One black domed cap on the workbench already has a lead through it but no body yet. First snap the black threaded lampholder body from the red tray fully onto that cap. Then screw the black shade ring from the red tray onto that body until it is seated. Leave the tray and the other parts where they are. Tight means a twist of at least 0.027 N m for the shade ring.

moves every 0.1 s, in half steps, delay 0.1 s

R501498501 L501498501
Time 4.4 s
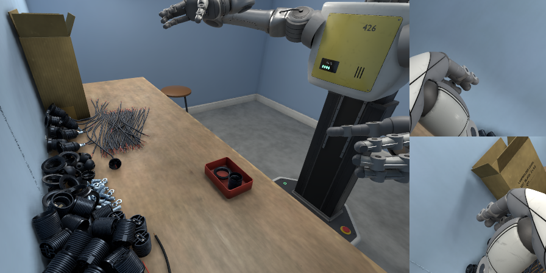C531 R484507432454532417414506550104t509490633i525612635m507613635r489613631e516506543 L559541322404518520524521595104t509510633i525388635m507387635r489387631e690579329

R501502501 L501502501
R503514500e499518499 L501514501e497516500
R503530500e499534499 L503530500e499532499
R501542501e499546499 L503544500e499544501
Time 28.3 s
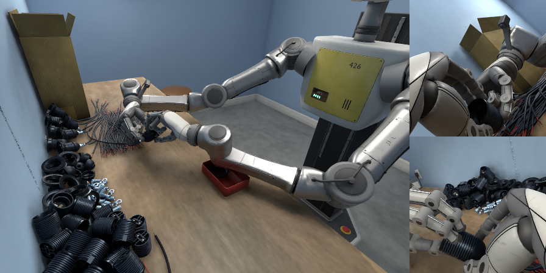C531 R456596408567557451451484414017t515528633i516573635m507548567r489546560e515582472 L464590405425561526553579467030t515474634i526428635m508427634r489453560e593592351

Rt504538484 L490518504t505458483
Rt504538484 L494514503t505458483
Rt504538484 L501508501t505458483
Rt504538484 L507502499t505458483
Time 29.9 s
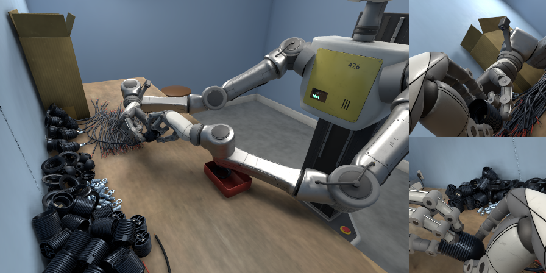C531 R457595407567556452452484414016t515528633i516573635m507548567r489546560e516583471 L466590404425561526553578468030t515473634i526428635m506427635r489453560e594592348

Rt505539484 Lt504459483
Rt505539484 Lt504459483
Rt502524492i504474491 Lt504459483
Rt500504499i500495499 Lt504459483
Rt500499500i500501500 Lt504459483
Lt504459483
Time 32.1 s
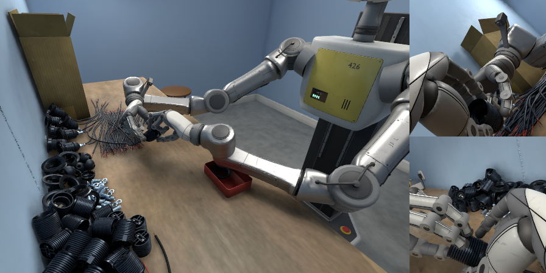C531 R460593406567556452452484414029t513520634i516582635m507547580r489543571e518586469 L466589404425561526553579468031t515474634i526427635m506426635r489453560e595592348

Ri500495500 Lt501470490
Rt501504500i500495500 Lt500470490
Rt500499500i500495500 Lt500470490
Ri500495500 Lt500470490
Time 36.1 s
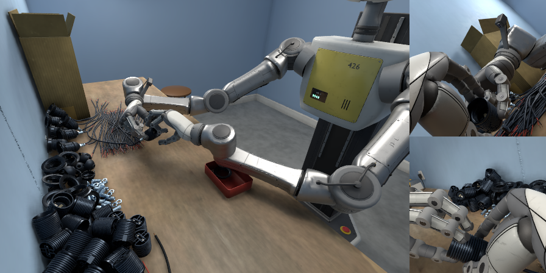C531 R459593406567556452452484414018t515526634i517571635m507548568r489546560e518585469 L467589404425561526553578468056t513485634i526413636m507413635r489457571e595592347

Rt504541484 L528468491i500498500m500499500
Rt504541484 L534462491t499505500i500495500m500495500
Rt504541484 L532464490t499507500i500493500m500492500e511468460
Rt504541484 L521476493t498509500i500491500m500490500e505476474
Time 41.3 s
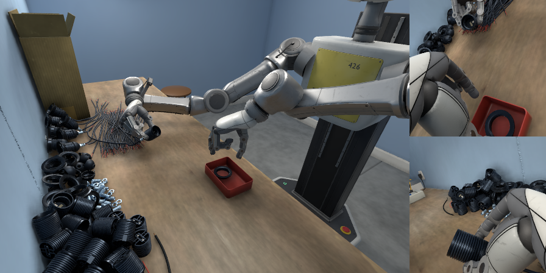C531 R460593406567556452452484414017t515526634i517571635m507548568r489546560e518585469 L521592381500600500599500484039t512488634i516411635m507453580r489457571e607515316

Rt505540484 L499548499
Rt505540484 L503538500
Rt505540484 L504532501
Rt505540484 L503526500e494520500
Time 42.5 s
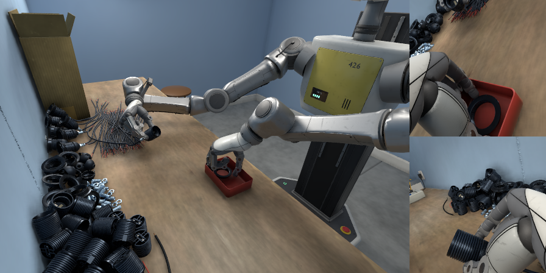C531 R460593406567556452452484414017t515526634i517571635m507548568r489546560e518585469 L520607381500600500599500484039t512487634i516412636m507453580r489457571e605529315

Rt505540484 Lt501492500i500509500
Rt505540484 Lt501491500i500505500
Rt505540484 Lt500498500
Rt505540484 Lt500493499i501511498m500500497r500500497
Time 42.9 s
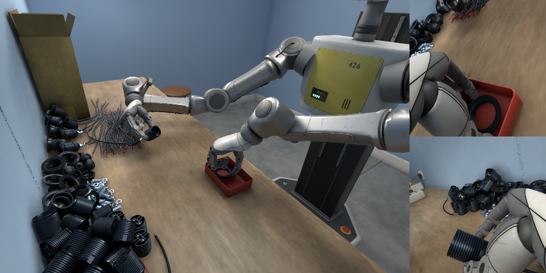C531 R460593406567556452452484414017t515526634i517571635m507548568r489546560e518585470 L520607381500600500599500484034t513484634i516415636m507453580r489457571e605529316

Rt505540484 Lt500486498i502518497
Rt505540484 Lt501484498m500500496r500500497
Rt505540484 Lt501481497i502518497m500500497r500500497
Rt505540484 Lt501481497m500500497r500500497
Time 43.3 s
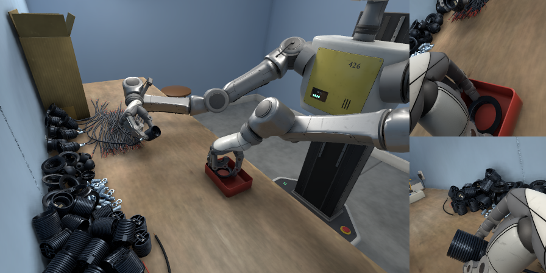C531 R460593406567556452452484414017t515526634i517571635m507548568r489546560e518585470 L520607381500600500599500484033t513485634i516417635m507453576r489457568e605529316

Rt505540484 Lt501482497m500500497r500500497
Rt505540484 Lt501482497m500500497r500499497
Rt505540484 Lt501482497m500500497r500499497
Rt505540484 Lt501482497m500500497r500499497
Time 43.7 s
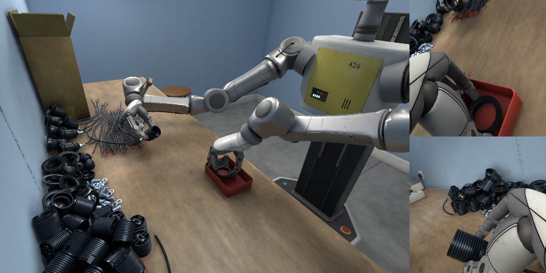C531 R460593406567556452452484414017t515526634i517571635m507548568r489546560e518585470 L520607381500600500599500484033t513484634i516417635m507453572r489456564e605529316

Rt505540484 Lt501482497m500500497
Rt505540484 L503494500t501482497m500499497r500499498
Rt505540484 L503482500t501482498
Rt505540484 L501466501t501482498m500499499r500498499
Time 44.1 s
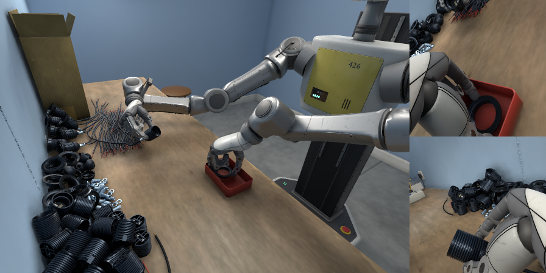C531 R460593406567556452452484414017t515526634i517571635m507548568r489546560e518585470 L520606381500600500599500484033t513484634i516417635m507452568r489455561e605528315

Rt505540484 L497450503t501482497
Rt505540484 L490442504500504503500t501482497
Rt505540484 L482448510499512513500t501482497e501476504
Rt505540484 L475460514497520523500t501482497
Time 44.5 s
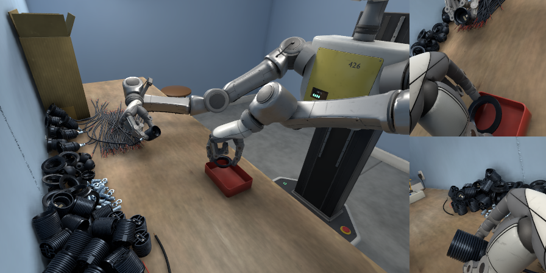C531 R460593406567556452452484414017t515526634i517571635m507548568r489546560e518585469 L518596382498600500598502481033t513484634i516417635m507452568r489453560e605522316

Rt505540484 L469474517496524527500t501482497
Rt505540484 L466480517497524528500t501482497
Rt505540484i507461481 L465484519497524528500t501482497
Rt505540484 L462484519500524528500t501482497
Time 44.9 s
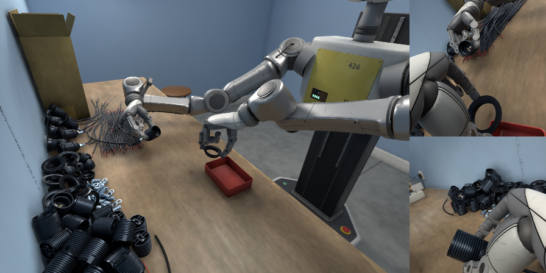C531 R460593406567556452452484414017t515526634i517571635m507548568r489546560e518585469 L509590386476597499590522462033t513484634i516417635m507452568r489453560e606527315

Rt505540484 L463484520500524528500t501482497
Rt505540484 L463484517497524528500t501482497
Rt505540484 L463484517497524528500t501482498
Rt505540484 L463484517499524530500t501482498
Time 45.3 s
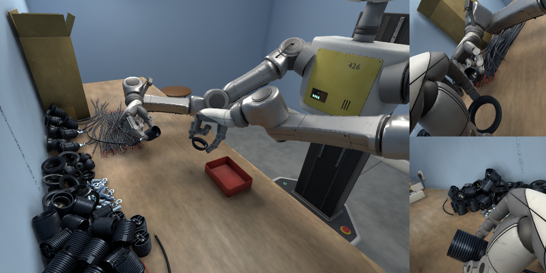C531 R460593406567556452452484414017t515526634i516571635m507548568r489546560e518586469 L501587390459591503577537448033t513484634i516417635m507452568r489453560e605534315

Rt505540484 L463484517499524530500t501482497
Rt505540484 L463484517499524527500t501482497
Rt505540484 L462484516499524527500t501482497
Rt505540484 L462484516497524528500t501482497
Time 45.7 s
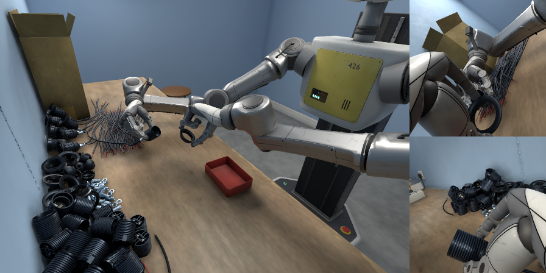C531 R460593406567556452452484414017t515526634i516571635m507548568r489546560e518586469 L492583394443581511557550435033t513484634i516417635m507452568r489453560e603544317

Rt505540484 L462484516499524530500t501482497
Rt505540484 L463484517499524530500t501482497
Rt504540484 L463490514497524528500t501482497
Rt504540484 L463496514499520524500t501482497
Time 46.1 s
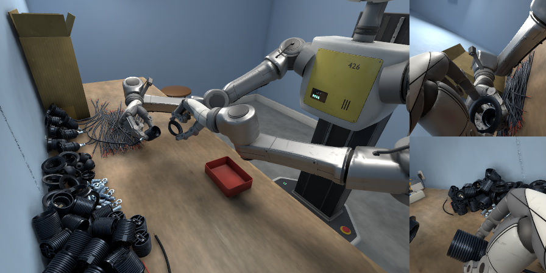C531 R460593406567556452452484414017t515526634i516571635m507548568r489546560e518586469 L482580398430568522533558425033t513484634i516417635m507452568r489453560e599555321

Rt504540484 L468504513500510514500t501482497
Rt504540484 L472510512t501482497
Rt504540484 L479512510t501482497
Rt504540484 L487510507t501482497
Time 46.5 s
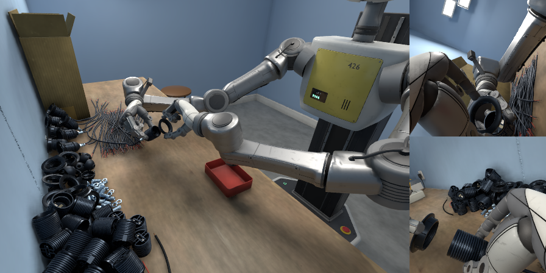C531 R460593406567556452452484414017t515526634i516571635m507548568r489546560e518586469 L474582401426562527523560423033t513484634i516417635m507452568r489453560e593562329

Rt504540484 L494504503t501482498
Rt504540484 Lt501482498
Rt504540484 Lt501482497
Rt504540484 Lt501482497
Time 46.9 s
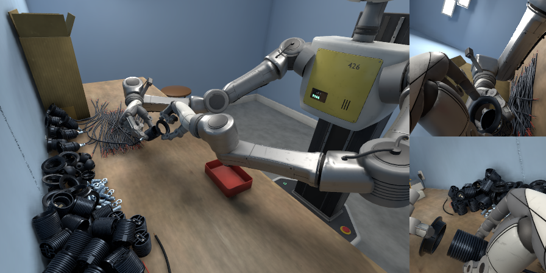C531 R460593406567556452452484414017t515526634i516571635m507548568r489546560e518586469 L473582402426562527523560423034t513484634i517417635m507452568r489453560e592563330

Rt504540484 Lt501482497
Rt504540484 Lt501482497
Rt504540484 L504498499t501482497
Rt504540484 L506498497t501482497
Rt504540484 Lt501482497
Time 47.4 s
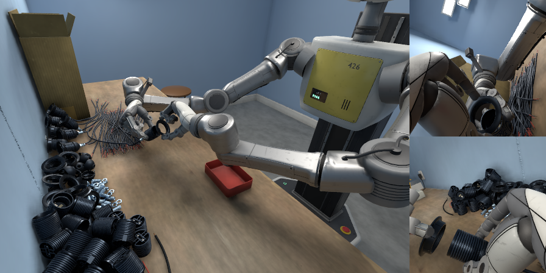C531 R460593406567556452452484414017t515526634i516571635m507548568r489546560e518586469 L473582401426562526523560423033t513484634i516417635m507452568r489453560e593563330

Rt504540484 Lt501482497
Rt504540484 Lt501482497
Rt504540484 Lt501482497
Rt504540484 L496500501500502500500t501482497
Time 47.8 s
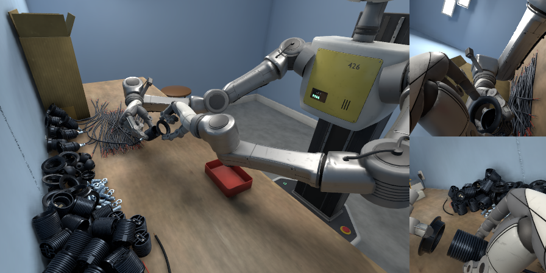C531 R460593406567556452452484414017t515526634i516571635m507548568r489546560e518586469 L473582401426562526523560423033t513484634i516417635m507452568r489453560e593563330

Rt504540484 L487502504t501482497
Rt504540484 L486504506t501482497
Rt504540484 L490506504t501482497
Rt504540484 L494506503t501482498
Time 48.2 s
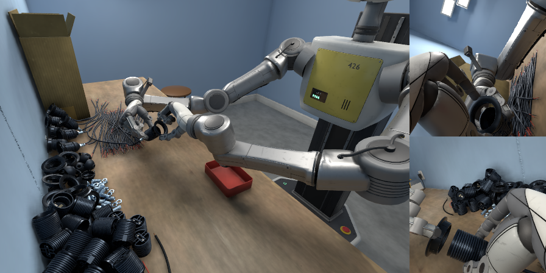C531 R459593406567556452452484414017t515526634i516571635m507548568r489546560e518586469 L471584402426562527522560423033t513484634i516417635m507452568r489453560e590563332

Rt504540484 L496504501t501482498
Rt504540484 L497502500t501482497
Rt504540484 L499500501t501482497
Rt504540484 L499500501t501482497
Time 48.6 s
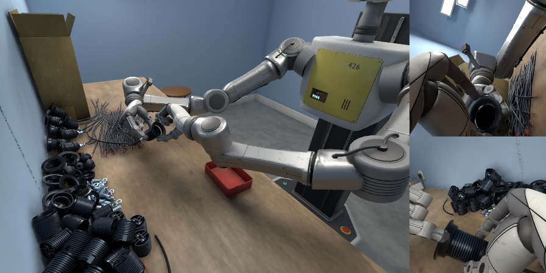C531 R460593406567556452452484414017t515526634i516571635m507548568r489546560e518586469 L469585403426562527522560423034t513484634i517417635m507452568r489453560e590563333

Rt504540484 Lt501482497
Rt504540484 Lt501482497
Rt504540484 Lt501482498
Rt504540484 Lt501482498
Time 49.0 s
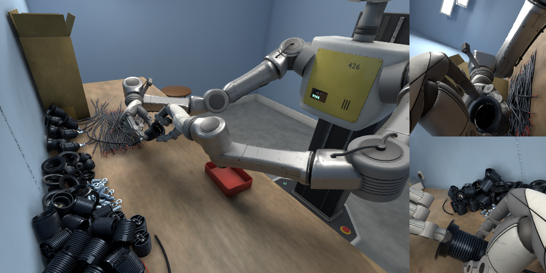C531 R459593406567556452452484414017t515526634i516571635m507548568r489546560e518585469 L469585403426562527522560423033t513484634i517417635m507452568r489453560e589563334

Rt504540484 Lt501482498
Rt503540484 Lt502482497
Rt503540484 Lt502482497
Rt503540484 Lt501485498i501515498
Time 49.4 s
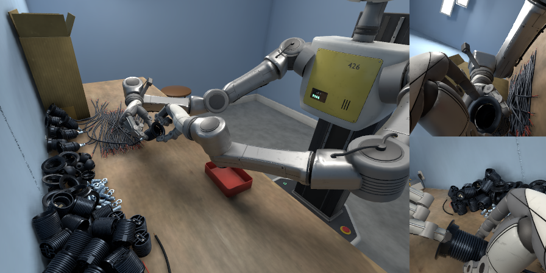C531 R459593406567556452452484414017t515526634i516571635m507548568r489546560e518585469 L469585403426562527522560423034t513484634i517417635m507452568r489453560e589563334

Rt503540484 Lt501487498i501513498
Rt503540484 L501500501496504501500t501488499i501512499
Rt503540484 L501500501484512504500t501489499i501511499
Rt503540484 L501498501469526512500t501490499
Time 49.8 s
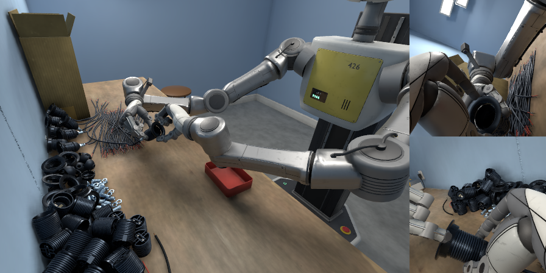C531 R459593406567556452452484414017t515526634i516571635m507548568r489546560e518585469 L469585403426562527521559422034t513484634i516417635m507452568r489453560e589563334

Rt503540484 L501498501448544519500t501490499i501510498
Rt503540484 L501498501431558525500t501490499
Rt503540484 L503498500424564526500t501490499i501509499
Rt503540484 L503498500422564525500t501490499
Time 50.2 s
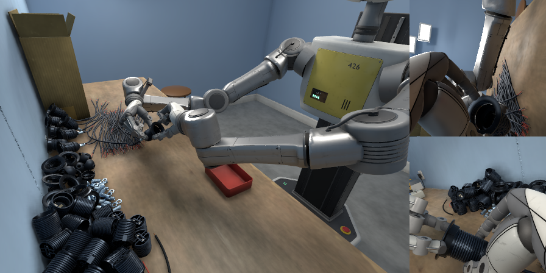C531 R459593406567556452452484414017t515526634i516571635m507548568r489546560e518585470 L469585403426561527489528405034t513485634i516417635m507452568r489453560e582547338

Rt503540484 L503498500422564525500
Rt503540484 L504498501422564525500
Rt503540484 L504498501422564525500
Rt503540484 L503498500421562526500t501491500
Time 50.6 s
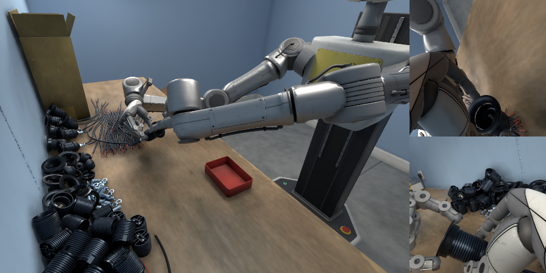C531 R459593406567556452452484414017t515526634i516571635m507548568r489546560e518586469 L469585403426561528446470421034t513485634i516417635m507452568r489453560e573531352

Rt503540484 L503500500421562526500
Rt503540484 L503500500422562525500
Rt503540484 L503498500424562526500
Rt503540484 L503500500422564528500
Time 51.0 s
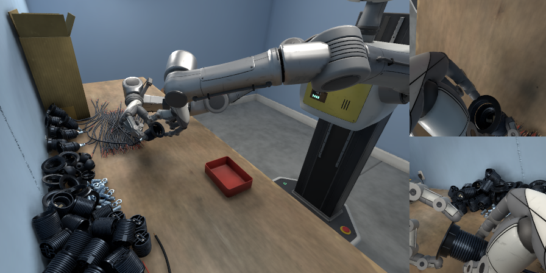C531 R459593406567556452452484414017t515526634i516571635m507548568r489546560e518585469 L469586403426561527433428482034t513485634i516417635m507452568r489453560e569518365

Rt503540484 L504500499421564526500
Rt503540484 L504498499421562526500
Rt503540484 L501498499424562526500e500464548
Rt503540484 L501500499424562526500e499482533
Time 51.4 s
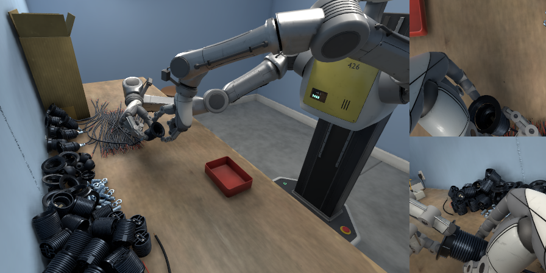C531 R459593406567556452452484414017t515526634i516571635m507548568r489546560e518585469 L469586403426562527463429560034t513485634i517417635m507452568r489453560e570502378

Rt503540484 L501500499422562528500e499492521
Rt502540484 L501500499422562528500e497500517
Rt503540484 L501500501422562528500e497510503
Rt502540484 L500498503435554523500t501494500i500505500e496514499
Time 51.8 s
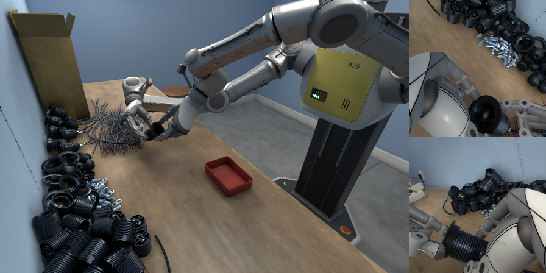C531 R460593406567556452452484414017t515526634i516571635m507548568r489546560e518585469 L469586402427562527512473595034t513485634i517417635m507452568r489453560e571500380

Rt502540484 L500496503466530514500t500499500i500501500
Rt502540484 Lt500501500i500500499
Rt502540484 Li501500500
Rt502540484 Lt500502500
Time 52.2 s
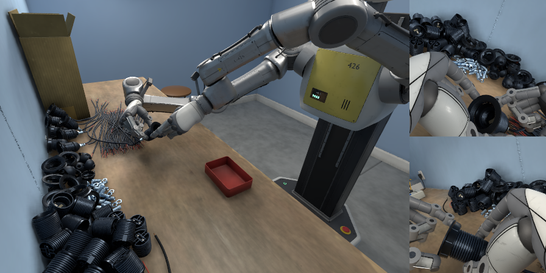C531 R459593406567556452452484414017t515526634i516571635m507548568r489546560e518585469 L469586403427562528532496595036t513485634i516415635m507452568r489453560e571500380

Rt502540484 Li500500501
Rt502540484 Lt499505500i499497500
Rt502540484 Lt499505500i499493500m500501505r500502504
Rt502540484 Lt500503500m500500506r500501505
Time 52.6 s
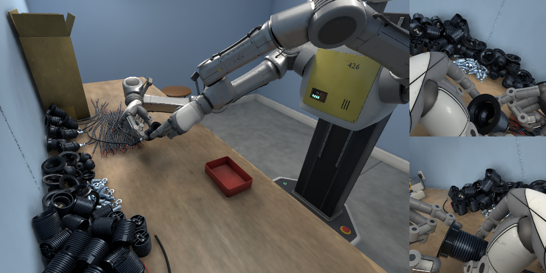C531 R460593406567556452452484414017t515526634i516571635m507548568r489546560e518586469 L469586403427562528532496595040t512489634i516412636m507452568r489453560e571500381

Rt502540484 Li500497500m500500506r500501506
Rt502540484 L503498500511490497500m500500506r500501506
Rt502540484 L503498500539464485500m500501505
Rt502540484 L503498500566444475500m500501504r500502504
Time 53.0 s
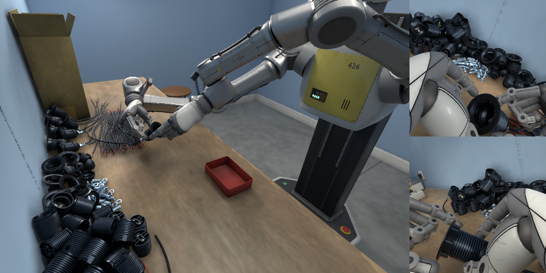C531 R460593406567556452452484414017t515526634i516571635m507548568r489546560e518586469 L469586403426562527529492595044t512491634i516408636m507452576r489455567e571501380

Rt502540484 L503496500578436472500r500501502
Rt502540484 L503496500580436472500
Rt502540484 L503496500580436472500
Rt502540484 L503496500579436474500
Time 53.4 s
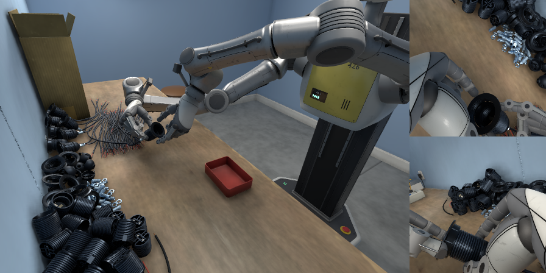C531 R460593406567556452452484414017t515526634i516571635m507548568r489546560e518586469 L469586403426562526480443580044t512491634i516408636m507453580r489457571e569510371

Rt502540484 L503496500578436472500
Rt502540484 L501498499580436472500m500500501
Rt502540484 L501498499579436474500
Rt502540484 L501498499579434474500
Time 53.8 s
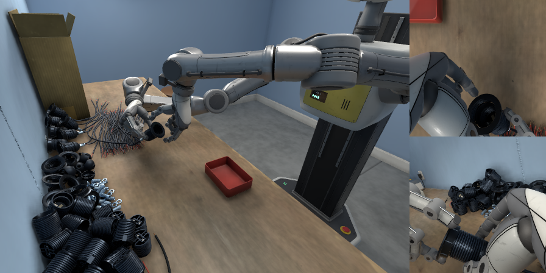C531 R460593406567556452452484414017t515526634i516571635m507548568r489546560e518586469 L469586403426562527437423508044t512491634i516408636m507453580r489457571e568528364

Rt502540484 L503496500579436474500
Rt502540484 L503496500579436474500
Rt502540484 L503498497579434474500
Rt502540484 L503498497579434474500
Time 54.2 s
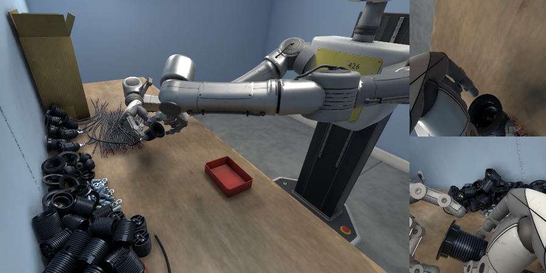C531 R460593406567556452452484414017t515526634i516571635m507548568r489546560e518586469 L469585404427563527435447445044t512491634i516408636m507453580r489457571e570538359

Rt502540484 L503498497579436474500
Rt502540484 L503498497579436474500
Rt502540484 L503498497579434474500
Rt502540484 L504496499579434474500
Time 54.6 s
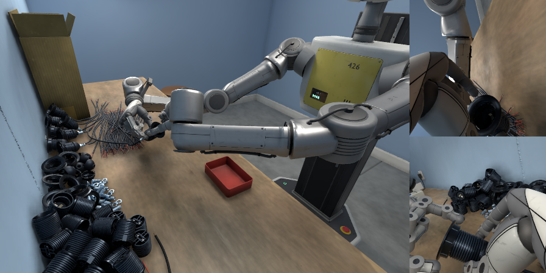C531 R459593406567556452452484414017t515526634i516571635m507548568r489546560e518586469 L468586403427563527475512404044t512491634i516408636m507453580r489457571e580559344

Rt501540484 L504496499580434475500
Rt501540484 L503498497568444480500
Rt501540484 L503498497537470491500
Rt501540484
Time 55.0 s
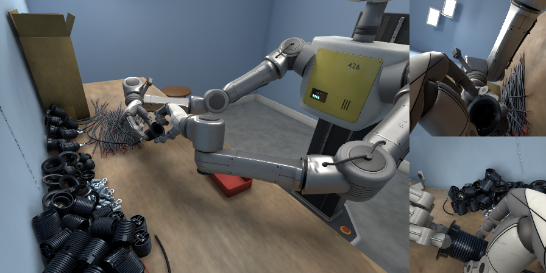C531 R460593406567556452452484414017t515526634i516571635m507548568r489546560e518586469 L468585403427563527518556419044t512491634i516408636m507453580r489457571e588572340

Rt501540484 L504498501501498501500
Rt501540484 L504498501
Rt501540484
Rt501540484
